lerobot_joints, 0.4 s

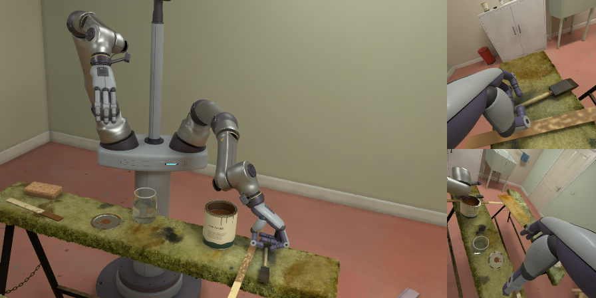R joints -29 11 102 -38 45 35, 500 -144 352, 0 0 -100, 98 18 0, 106, tips 16 -12 136, 28 115 137, 5 116 138, -18 116 134. L joints 3 72 45 -63 52 112, 776 357 16, 26 -14 -96, -24 -97 8, 2, tips 17 -34 112, 25 -68 114, 6 -36 98, -11 -30 87. Camera 1889 15 805, -92 15 -37, 13 99 9
{"right_j1.pos": -29.3, "right_j2.pos": 10.6, "right_j3.pos": 102.5, "right_j4.pos": -38.5, "right_j5.pos": 45.0, "right_j6.pos": 34.9, "right_grip.pos": 100, "right_thumb_x.pos": 16.4, "right_thumb_y.pos": -12.2, "right_thumb_z.pos": 135.7, "right_index_x.pos": 28.4, "right_index_y.pos": 114.7, "right_index_z.pos": 137.3, "right_middle_x.pos": 5.5, "right_middle_y.pos": 115.8, "right_middle_z.pos": 137.9, "right_ring_x.pos": -17.6, "right_ring_y.pos": 115.8, "right_ring_z.pos": 133.9, "left_j1.pos": 2.6, "left_j2.pos": 72.4, "left_j3.pos": 44.9, "left_j4.pos": -62.7, "left_j5.pos": 52.0, "left_j6.pos": 112.1, "left_grip.pos": 2, "left_thumb_x.pos": 17.3, "left_thumb_y.pos": -33.6, "left_thumb_z.pos": 112.3, "left_index_x.pos": 24.7, "left_index_y.pos": -68.3, "left_index_z.pos": 113.6, "left_middle_x.pos": 5.5, "left_middle_y.pos": -36.1, "left_middle_z.pos": 98.2, "left_ring_x.pos": -10.8, "left_ring_y.pos": -30.1, "left_ring_z.pos": 87.5}

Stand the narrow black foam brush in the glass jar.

{"right_j1.pos": -29.3, "right_j2.pos": 10.6, "right_j3.pos": 102.5, "right_j4.pos": -38.5, "right_j5.pos": 45.1, "right_j6.pos": 34.9, "right_grip.pos": 100, "right_thumb_x.pos": 16.4, "right_thumb_y.pos": -12.1, "right_thumb_z.pos": 135.7, "right_index_x.pos": 28.4, "right_index_y.pos": 114.7, "right_index_z.pos": 137.3, "right_middle_x.pos": 5.5, "right_middle_y.pos": 115.7, "right_middle_z.pos": 137.9, "right_ring_x.pos": -17.6, "right_ring_y.pos": 115.8, "right_ring_z.pos": 133.9, "left_j1.pos": 3.4, "left_j2.pos": 73.8, "left_j3.pos": 45.4, "left_j4.pos": -63.5, "left_j5.pos": 49.6, "left_j6.pos": 113.1, "left_grip.pos": 4, "left_thumb_x.pos": 17.2, "left_thumb_y.pos": -33.3, "left_thumb_z.pos": 112.7, "left_index_x.pos": 24.7, "left_index_y.pos": -69.3, "left_index_z.pos": 113.7, "left_middle_x.pos": 5.5, "left_middle_y.pos": -36.6, "left_middle_z.pos": 97.9, "left_ring_x.pos": -10.9, "left_ring_y.pos": -30.4, "left_ring_z.pos": 88.5}
